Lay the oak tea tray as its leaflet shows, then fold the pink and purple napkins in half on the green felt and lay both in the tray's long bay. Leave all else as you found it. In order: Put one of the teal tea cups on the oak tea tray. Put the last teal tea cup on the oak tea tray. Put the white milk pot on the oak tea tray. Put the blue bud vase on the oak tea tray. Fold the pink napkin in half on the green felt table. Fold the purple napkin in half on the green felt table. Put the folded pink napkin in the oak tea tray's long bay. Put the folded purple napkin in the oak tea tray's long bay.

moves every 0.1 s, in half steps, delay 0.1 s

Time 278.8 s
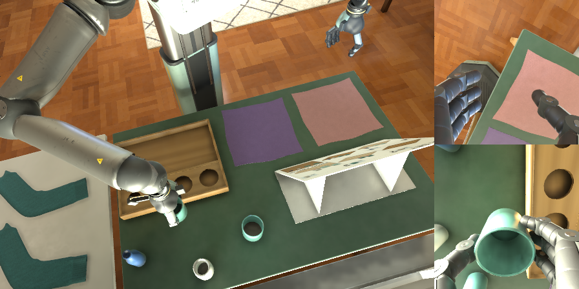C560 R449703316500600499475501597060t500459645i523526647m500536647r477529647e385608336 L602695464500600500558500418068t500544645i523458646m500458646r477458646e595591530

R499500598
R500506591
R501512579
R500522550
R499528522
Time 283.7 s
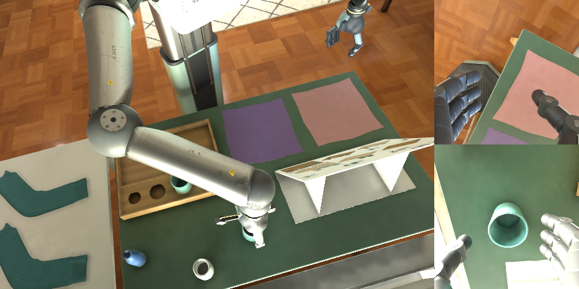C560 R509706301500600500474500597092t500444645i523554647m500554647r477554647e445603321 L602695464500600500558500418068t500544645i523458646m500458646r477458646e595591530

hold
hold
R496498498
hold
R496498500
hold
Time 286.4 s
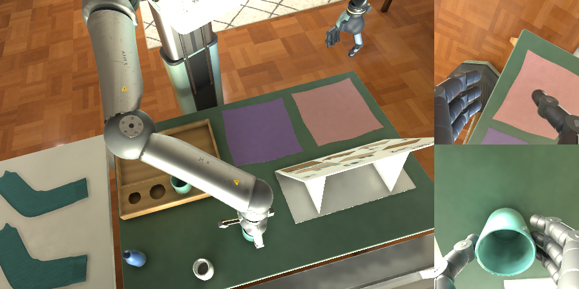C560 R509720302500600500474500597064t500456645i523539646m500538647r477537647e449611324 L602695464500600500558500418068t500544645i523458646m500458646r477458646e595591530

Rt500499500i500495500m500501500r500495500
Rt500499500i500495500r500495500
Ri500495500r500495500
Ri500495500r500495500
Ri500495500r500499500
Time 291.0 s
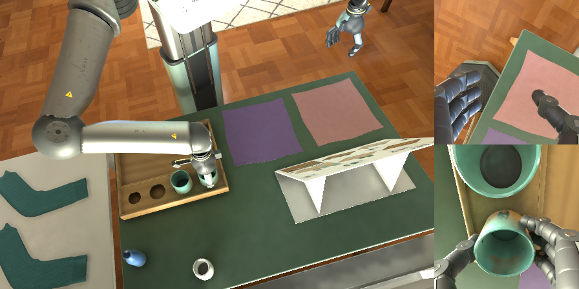C560 R473718347500600500474500597059t500459645i523526647m500536646r477528647e412612325 L602695464500600500558500418068t500544645i523458646m500458646r477458646e595591530

R497502501t500499500i500499500m500499500r500499500
R497500501i500501500m500501500r500501500
R497496501
R497484501t500500501i500501500m500501500r500501500
R498466499t500499500i500502500m500501500r500501500
R497442492t500496500i500506500m500505500r500505500
R497428477t500492500i500514500m500508500r500514500
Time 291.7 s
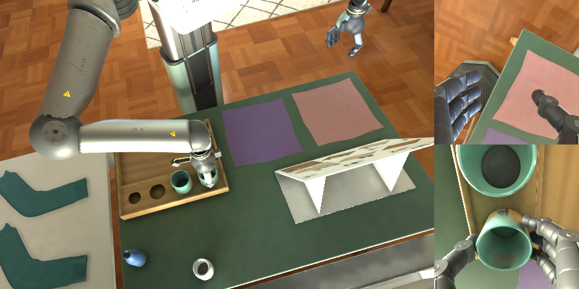C560 R473714347500600500474500597064t500456645i523528647m500537646r477530647e411610324 L602695464500600500558500418068t500544645i523458646m500458646r477458646e595591530

R495430450t500490500i500518500m500511500r500519500
R496440424t500489500i500518500m500511500r500517500
R495460406t500493500m500507500r500510500
R495478395t500497500m500503500r500504500e494472498
R494492393t500501500i500502500
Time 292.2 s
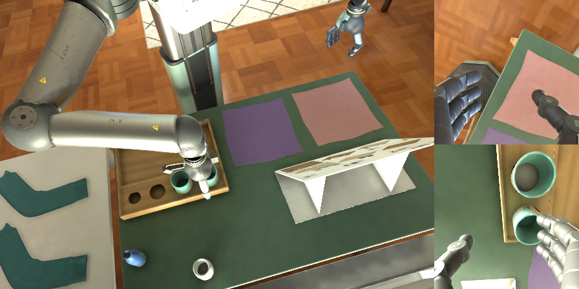C560 R473698331500600500474500597088t500445645i523549647m500550647r477550647e405600324 L602695464500600500558500418068t500544645i523458646m500458646r477458646e595591530

R495496391
R495498391t500502500
R495498391t500502500
R494498393
R494498393
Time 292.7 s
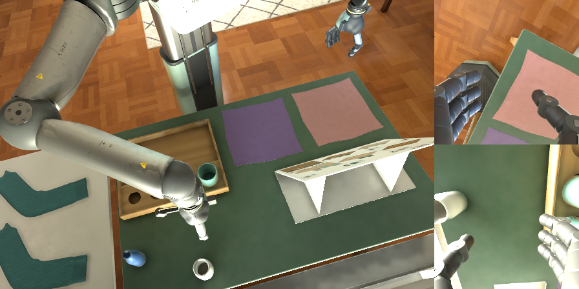C560 R472697301500600501474499597087t500446645i523551647m500551647r477551647e408597323 L602695464500600500558500418068t500544645i523458646m500458646r477458646e595591530

R495500395
R495506404
R496520429
R497530455
R498522480
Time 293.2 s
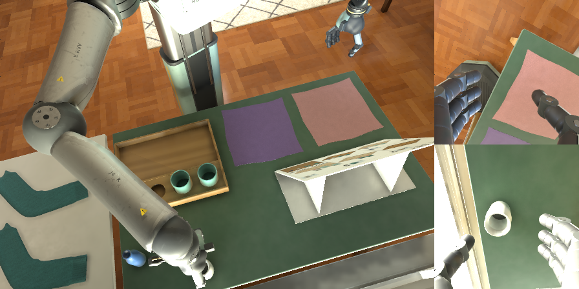C560 R470699275500600501474499597086t500447645i523551647m500551647r477551647e421598320 L602695464500600500558500418068t500544645i523458646m500458646r477458646e595591530

hold
hold
R497498503
hold
hold
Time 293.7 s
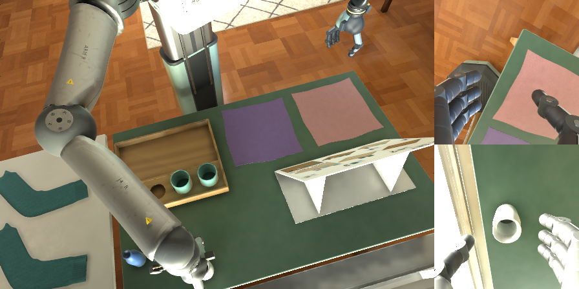C560 R470702272500600500474500597086t500447645i523551647m500551647r477551647e424600320 L602695464500600500558500418068t500544645i523458646m500458646r477458646e595591530

R501522503t500503500i500498500m500496500r500498500
R505546504t500505500i500496500m500495500r500496500
R503560503m500495500
R502562501i500496500m500495500r500496500
R499554502t500502500i500496500r500496500
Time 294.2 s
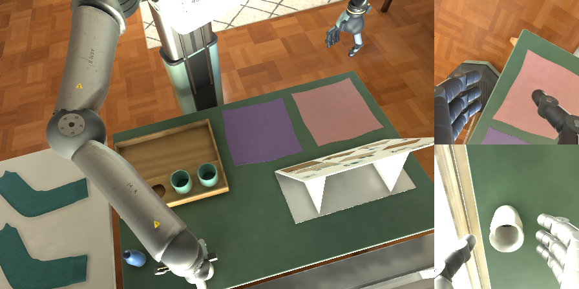C560 R471711272499600500474499597079t500450645i523548647m500547647r477548647e427604320 L602695464500600500558500418068t500544645i523458646m500458646r477458646e595591530

R497538503t500502500i500496500m500498500r500496500
R497520503t500503500
Rt500500499i500500499m500499500r500500499
R499498502t500506500i500497500m500496500r500497500
Rt500501500i500499500m500499500r500499500
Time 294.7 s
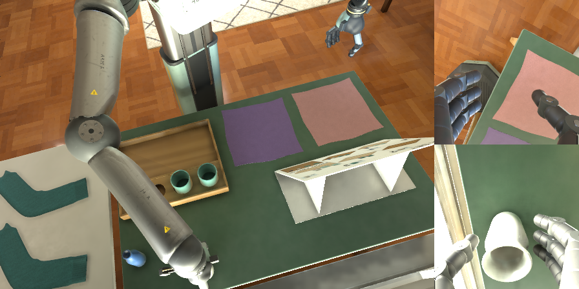C560 R471720273499600500474500597073t500453645i523544647m500544647r477544647e431609322 L602695464500600500558500418068t500544645i523458646m500458646r477458646e595591530

Rt500504500i500497500m500498500r500497500
Rt500499500i500501500m500502500r500501500
Rt500503500i500497500m500497500r500497500
Rt500505500i500495500m500495500r500495500
hold
Rt500505500i500495500m500495500r500495500
Rt500505500i500495500m500495500r500495500
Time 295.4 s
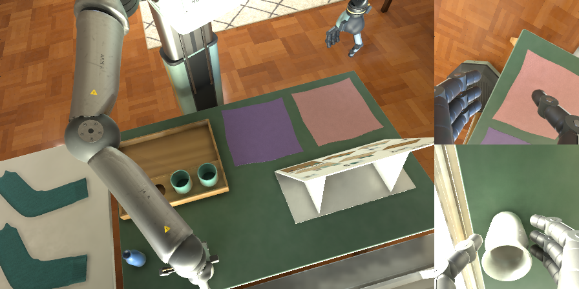C560 R471720273499600500474500597062t500459645i523539647m500538647r477539647e431609322 L602695464500600500558500418068t500544645i523458646m500458646r477458646e595591530

Rt500505500i500495500m500495500r500495500
Rt500505500i500495500m500495500r500495500
Rt500505500i500495500m500495500r500495500
Rt500505500i500495500m500500499r500495500
Rt500500499i500495500m500501500r500495500
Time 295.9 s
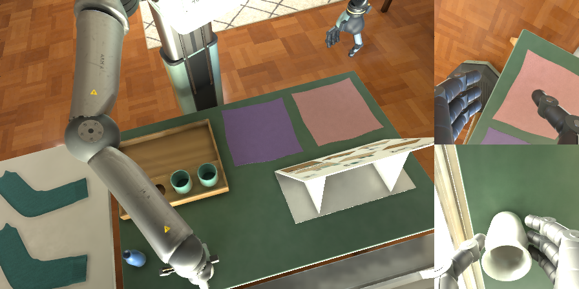C560 R471720273499600500474500597051t500464645i523532647m500533647r477532647e431609322 L602695464500600500558500418068t500544645i523458646m500458646r477458646e595591530

Rt500499500i500495500r500495500
Ri500495500r500495500
Ri500495500r500495500
Ri500495500r500494500
Ri500495500r500500499
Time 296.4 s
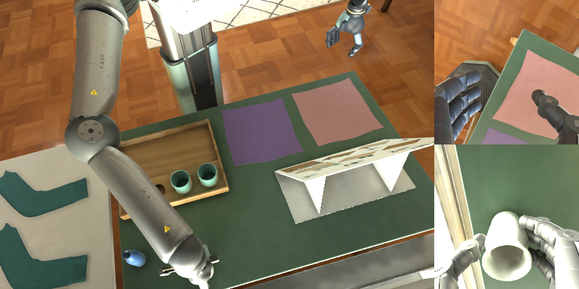C560 R471720273499600500474500597053t500464645i523525647m500534647r477525647e431609322 L602695464500600500558500418068t500544645i523458646m500458646r477458646e595591530

Ri500495500
Rt500504499i500499499m500498499r500497499
Rt500511498i500496498m500495499r500493499
Rt500517496i500493497m500492498r500490498
Rt500517496i500491498m500492499
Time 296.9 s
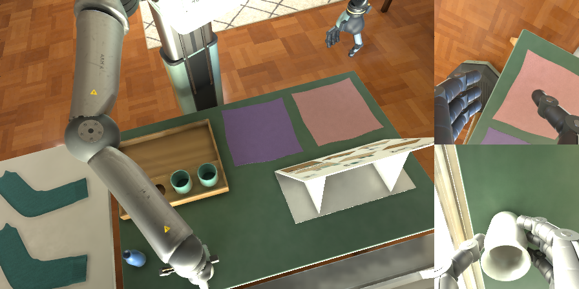C560 R471720273499600500474500597050t500465645i523522647m500533646r477524646e431609322 L602695464500600500558500418068t500544645i523458646m500458646r477458646e595591530

R499488502t500517496i500491498m500492499r500490498
R497468503e489476495
R490446513
R479430528
R463436550
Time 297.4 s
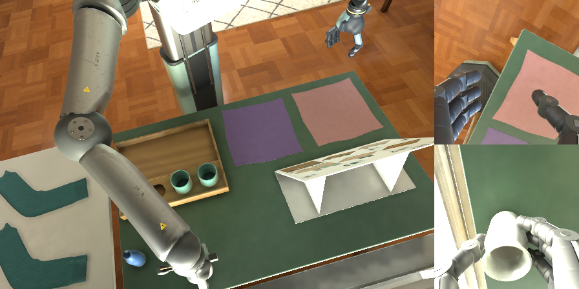C560 R471714273500600500474500597048t500466645i523521646m500532646r477523647e427605321 L602695464500600500558500418068t500544645i523458646m500458646r477458646e595591530

R449452572
R441474586
R440488589
R439496591
R439500591503500499500
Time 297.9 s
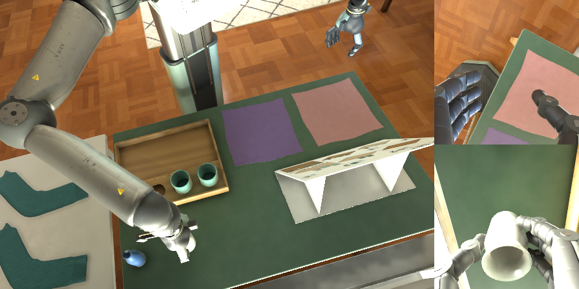C560 R457703292500600499474501597048t500466645i523521646m500532646r477523647e401598325 L602695464500600500558500418068t500544645i523458646m500458646r477458646e595591530

R438500593
R439498591
R437498590
R439498591
R441502586
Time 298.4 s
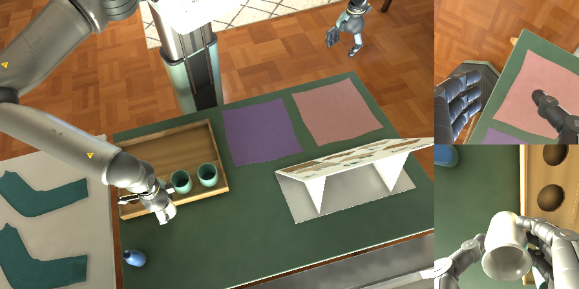C560 R441703317500600500474500597048t500466645i523521646m500532646r477523647e380596337 L602695464500600500558500418068t500544645i523458646m500458646r477458646e595591530

R445508581
R461518560
R477528534
R489526515r500489497
hold
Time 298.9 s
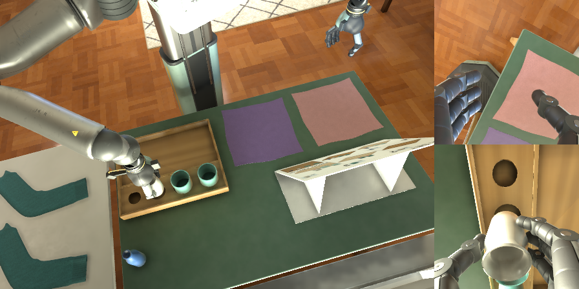C560 R429707335500600500474500597048t500466645i523521646m500532646r477523647e369593346 L602695464500600500558500418068t500544645i523458646m500458646r477458646e595591530

R500502500
hold
hold
hold
hold
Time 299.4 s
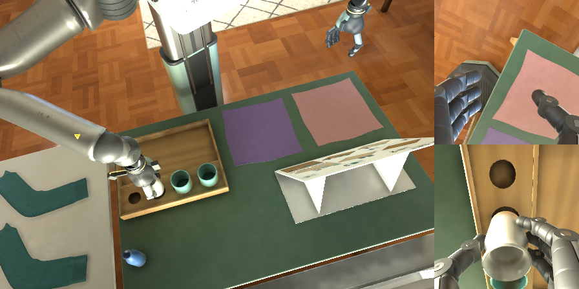C560 R429709335500600500474500597048t500466645i523521646m500532646r477523647e369594346 L602695464500600500558500418068t500544645i523458646m500458646r477458646e595591530

R499498502
R501498503
hold
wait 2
R496504498501500498500
R495510496503500497500
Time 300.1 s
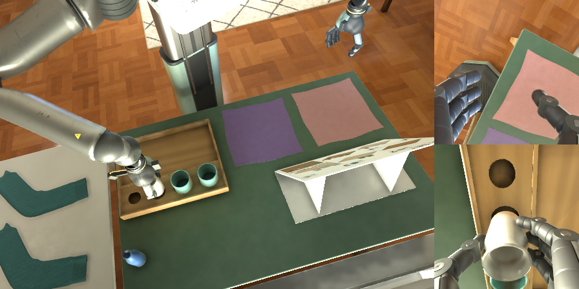C560 R429709335500600500474500597048t500466645i523521646m500532646r477523647e369594346 L602695464500600500558500418068t500544645i523458646m500458646r477458646e595591530

R496516498503500497500
R497520501
R497522503
R499520502
R499520502
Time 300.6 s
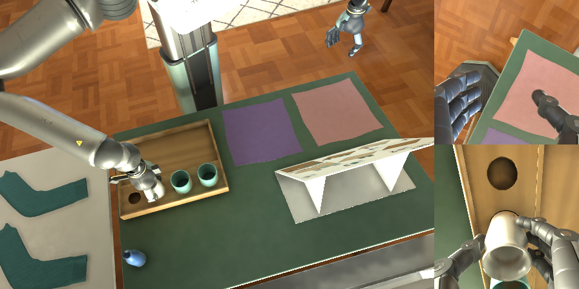C560 R428714335501600502474498597048t500466645i523521646m500532646r477523647e370595345 L602695464500600500558500418068t500544645i523458646m500458646r477458646e595591530

R499518502
R499512502
R500508500e508500492
Re508498492
hold
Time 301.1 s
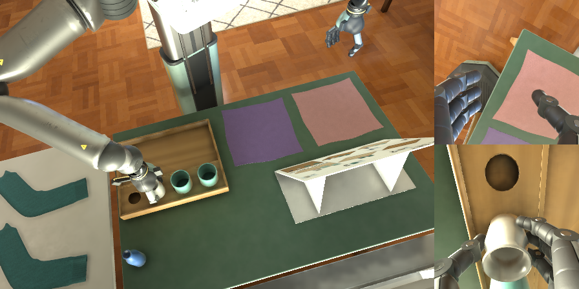C560 R428718335501600502474499597048t500466644i523521646m500532646r477523647e372596344 L602695464500600500558500418068t500544645i523458646m500458646r477458646e595591530

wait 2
Rt500512498i500494499m500494499r500491497
R499502502t500504500i500498500m500498500r500497500
R499500502t500499500i500501500m500501500r500501500
R499498502
R499486502t500499500i500501500m500501500r500501500
R499468502i500501500m500501500r500501500
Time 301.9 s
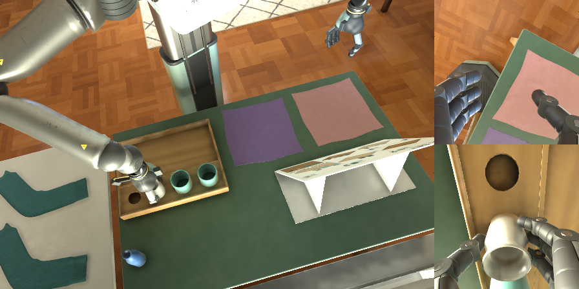C560 R428718335501600502474499597051t500464645i523523647m500533646r477524647e372596344 L602695464500600500558500418068t500544645i523458646m500458646r477458646e595591530

R499446497t500497500i500503500m500503500r500503500
R498428490t500493500i500509500m500506500r500509500
R493420475t500490500i500516500m500509500r500515499
R489418454t500489500i500518500m500511500r500516499
R485432433i500514499m500509500r500512499
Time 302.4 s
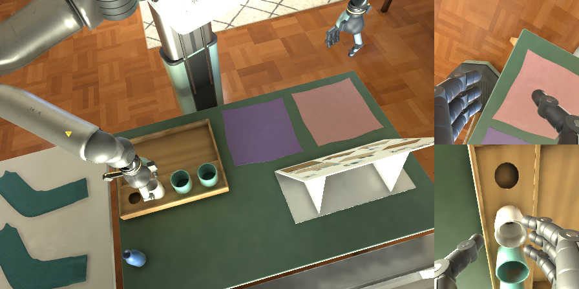C560 R428702332502600502474499597062t500459645i523531647m500539646r477533647e367591349 L602695464500600500558500418068t500544645i523458646m500458646r477458646e595591530

R483450414499500502500i500508500m500505500r500507500
R480472404t500499500m500501500
R480486400t500501500m500499500
R480494400
R479498402497500501500
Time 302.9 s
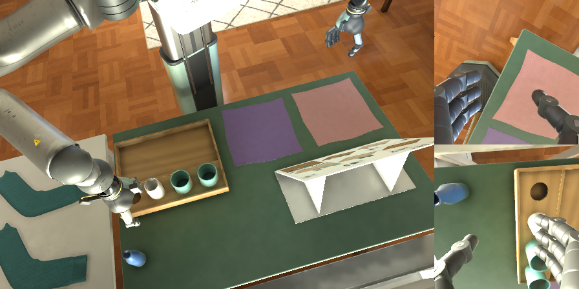C560 R423691308501600502474499597077t500452645i523545647m500546646r477545647e368590347 L602695464500600500558500418068t500544645i523458646m500458646r477458646e595591530

R479502402m500499500
R482506410
R486520435497500501500
R490530463e527506477
R494522484
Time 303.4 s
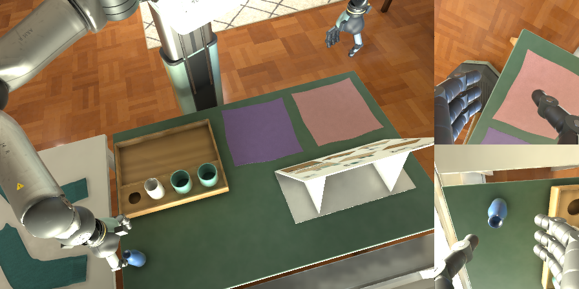C560 R418693284501600501474499597075t500453645i523545647m500545646r477545647e378592338 L602695464500600500558500418068t500544645i523458646m500458646r477458646e595591530

hold
hold
hold
R501518498t500502500i500499500m500498500r500498500
R501540494t500505500i500495500m500495500r500495500
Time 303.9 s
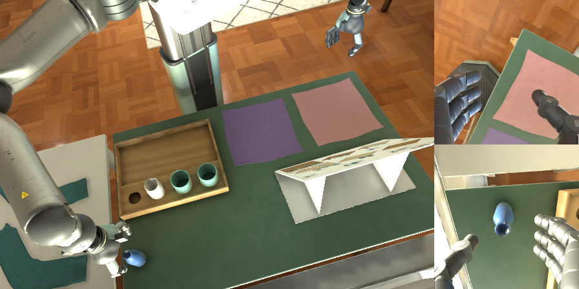C560 R418696282501600500474500597075t500453645i523545647m500545646r477545647e380593336 L602695464500600500558500418068t500544645i523458646m500458646r477458646e595591530

R501558494m500495500
R499564497t500505500i500495500m500495500r500495500
R500562500t500505500i500496500m500496500r500496500
R501558503t500503500i500499500m500498500r500498500
R499546502t500508499i500496499m500496499r500496499
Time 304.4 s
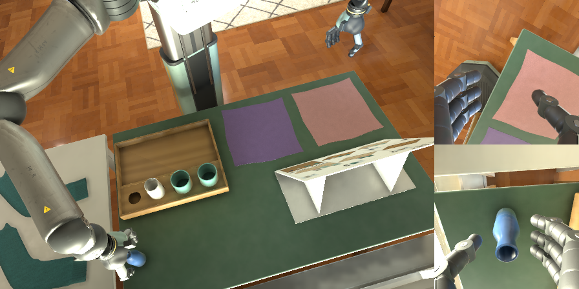C560 R418711280500600501474500597064t500458645i523540647m500540646r477539647e386598333 L602695464500600500558500418068t500544645i523458646m500458646r477458646e595591530

R499532502t500501500i500499500m500499500r500499500
R499514502t500505500i500496500m500497500r500497500
Rt500499500i500500501m500500501r500501500
Ri500501500r500501500
R499498502t500498500i500501500m500501500
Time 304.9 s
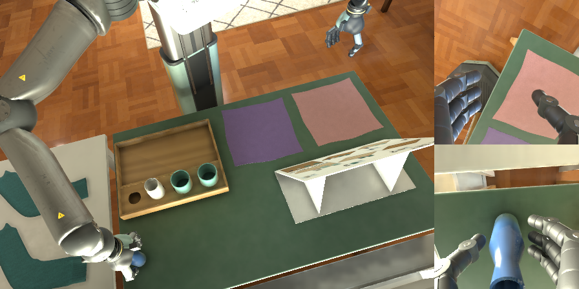C560 R418719280500600500474500597056t500463645i523536647m500537646r477536646e388602332 L602695464500600500558500418068t500544645i523458646m500458646r477458646e595591530

Rt500502500i500498499m500498500r500498500
Rt500505500i500495500m500495500r500495500
Ri500495500
Rt500505500i500495500m500495500r500495500
Rt500505500i500495500m500495500r500495500
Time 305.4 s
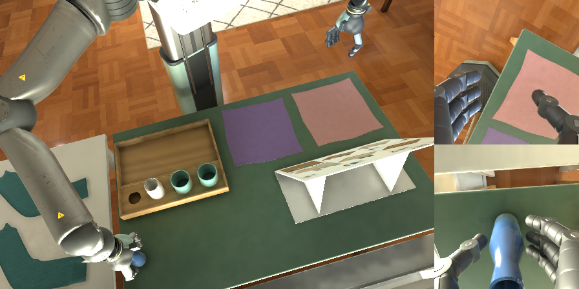C560 R418719280500600500474500597050t500465645i523533647m500533647r477533646e388602332 L602695464500600500558500418068t500544645i523458646m500458646r477458646e595591530

Rt500505500i500495500m500495500r500495500
Rt500505500i500495500m500495500r500495500
Rt500505500i500495500m500495500r500495500
Rt500505500i500495500m500494500r500495500
Rt500499500i500495500m500499500r500495500
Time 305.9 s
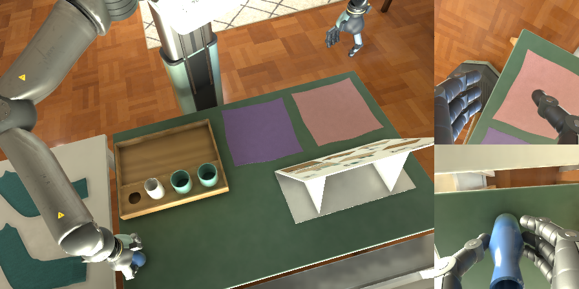C560 R418719280500600500474500597038t500471645i523526647m500527647r477526646e388602332 L602695464500600500558500418068t500544645i523458646m500458646r477458646e595591530

Ri500495500r500495500
Ri500495500r500495500
Ri500495500r500495500
Ri500495500r500495500
Ri500495500r500495500
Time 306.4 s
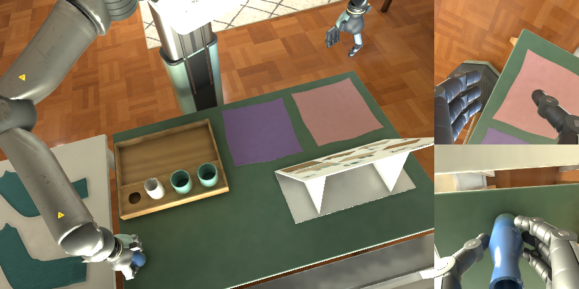C560 R418719280500600500474500597040t500470645i523519647m500527647r477519646e388602332 L602695464500600500558500418068t500544645i523458646m500458646r477458646e595591530

Ri500495500r500495500
Ri500495500r500495500
Ri500495500r500501500
Ri500495500r500501500
Rt500503499i500499499m500498499r500497499
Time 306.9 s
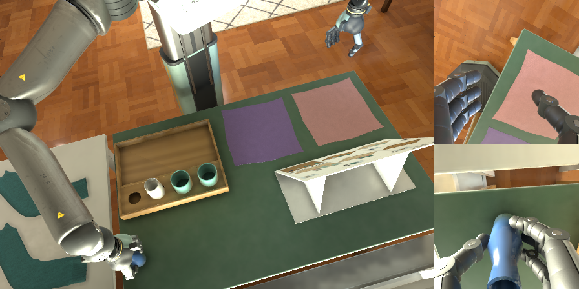C560 R418719280500600500474500597040t500469645i523512647m500527647r477516647e388602332 L602695464500600500558500418068t500544645i523458646m500458646r477458646e595591530

Rt500508498i500497498m500495498r500494498
Rm500495499
R499496502t500509498i500496498
R498478504t500511497i500495498m500495499r500495498
R499458508
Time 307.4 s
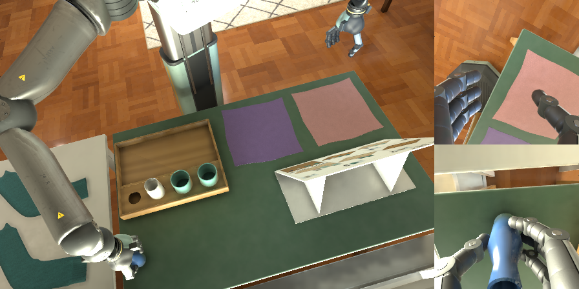C560 R418718280500600500474500597037t500471644i523512646m500525646r477514646e388602332 L602695464500600500558500418068t500544645i523458646m500458646r477458646e595591530

R495440522r500494498
R491430542t500511497i500494498m500494498
R485440570t500513497m500493498r500493498
R483460591t500515496i500493497m500492498
R482478601r500492497
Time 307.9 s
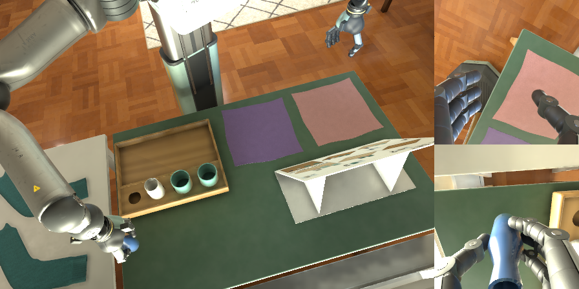C560 R415703292500600500474501597036t500471644i523511646m500525646r477514646e376594339 L602695464500600500558500418068t500544645i523458646m500458646r477458646e595591530

R481492605t500515496i500492497
R481498605
R482500603
R480506596
R484512582
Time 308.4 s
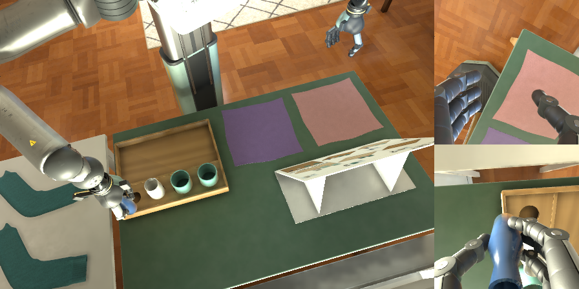C560 R411702320500600499474501597036t500472644i523511646m500525646r477513646e362588354 L602695464500600500558500418068t500544645i523458646m500458646r477458646e595591530

R489522556
R493528525
R499520508
hold
R499500502
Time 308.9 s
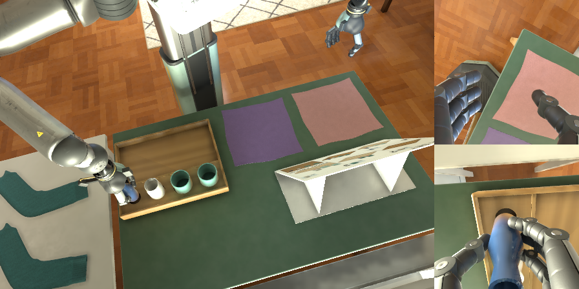C560 R409707329500600500474500597036t500472644i523511646m500525646r477513646e360587358 L602695464500600500558500418068t500544645i523458646m500458646r477458646e595591530

hold
hold
R497504501503500499500
R496512500503500497500
R496518500
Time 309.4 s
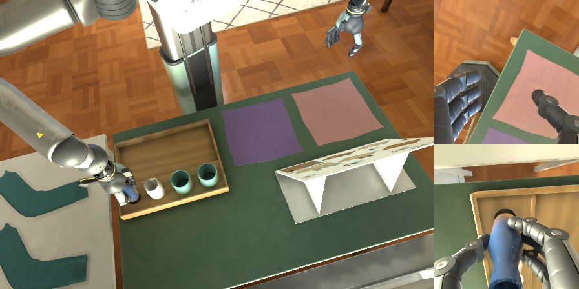C560 R408708330501600501474499597036t500472644i523511646m500525646r477513646e360587358 L602695464500600500558500418068t500544645i523458646m500458646r477458646e595591530

R497522501
R497522501
R499520502
R499520502
R499518502
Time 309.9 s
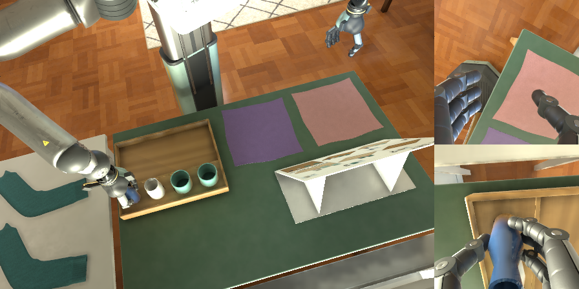C560 R408714330502600502474499597036t500472644i523511646m500525646r477513646e362589355 L602695464500600500558500418068t500544645i523458646m500458646r477458646e595591530

R499512502i500493498m500491498
R499508502
hold
hold
hold
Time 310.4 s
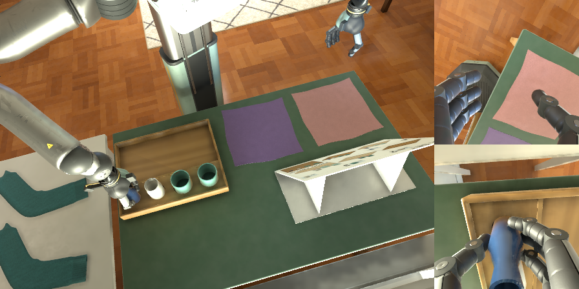C560 R408717330501600501474499597036t500472644i523511646m500525646r477513646e363590354 L602695464500600500558500418068t500544645i523458646m500458646r477458646e595591530

Rt500511497i500495498m500494498r500494498 L497500492
R497502501t500504499i500498499m500498499r500498499 L496500485
R497500501t500499500i500501500m500501500r500501500 L495500482
R497496501 L493500482
R499484502t500499500i500501500m500501500r500501500 L493500482
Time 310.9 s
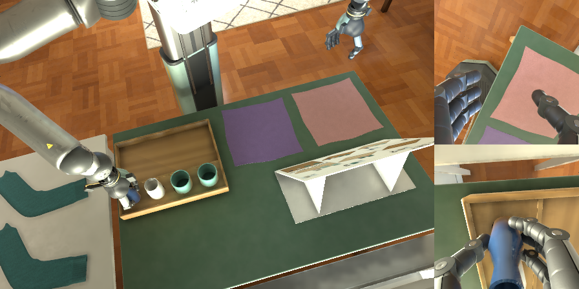C560 R408717330501600501474499597039t500470644i523512646m500526646r477515646e363590354 L601695461500600500558500418068t500544645i523458646m500458646r477458646e598591527

R501466503i500501500m500501500r500501500 L493500482
R513448506t500497500i500503500m500503500r500503500 L494502478
R533438510t500493500i500510500m500506500r500509500 L494502473
R563452516500498500500t500489500i500517500m500509500r500516500 L493502471500502500500
R587472520500494500500t500488500i500518500m500511500r500519500 L492502468
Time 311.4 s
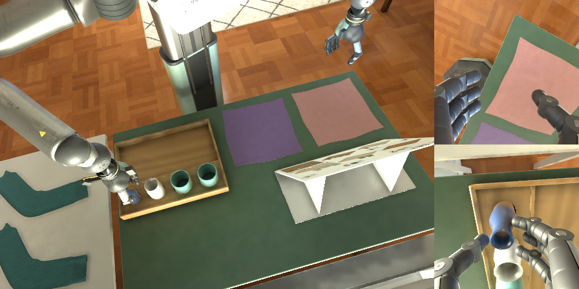C560 R413705331502600501474499597047t500466644i523518647m500531646r477521647e360587357 L599696454501600500558500418068t500544645i523458646m500458646r477458646e603590520

R600488526501492503500t500488500i500520500m500512500r500518500 L493504466
R602496526499492502500i500514500r500512500e561532428 L493502466
R604498527500492500500i500509500 L491502466
R602496526500494500500t500499500m500501500 L490502467
R600500530500494500500t500501500m500499500 L490502467
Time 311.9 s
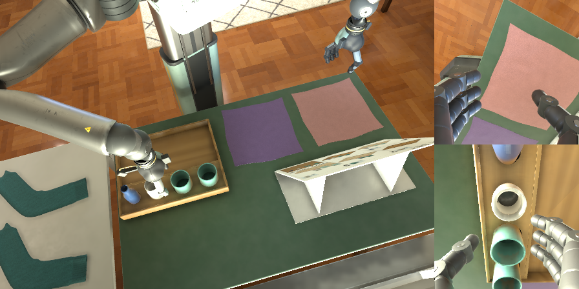C560 R441703337501600501468499595073t500453645i523541647m500543646r477541647e374594342 L597697444501600500557500418068t500544645i523458646m500458646r477458646e609589509

R602500526498492499500t500502500 L491502466
R604500527500492500500t500503500 L489502465
R600500526499494502500 L491502466499502502500
R602498526499494502500 L491502466
R604498527500492500500e623514468 L491502466e513494449
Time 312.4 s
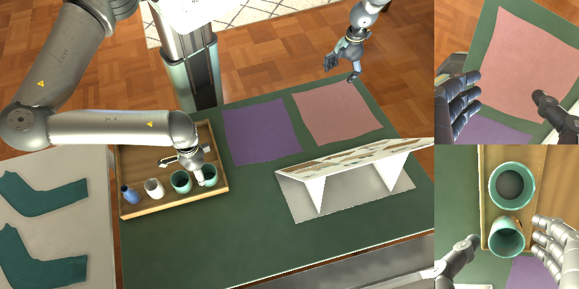C560 R470703345500600501462499592070t500455645i523542647m500543646r477541647e401603326 L595698435500600500557500418068t500544645i523458646m500458646r477458646e613589497

R602498526498492499500e627496474 L491502466
R600498526498494499500e632482483 L491502466
R600498530500494500500e629480493 L488502467
R601496535500492500500e622494505 L489502465
R596496539498492499500e618490514 L490502467
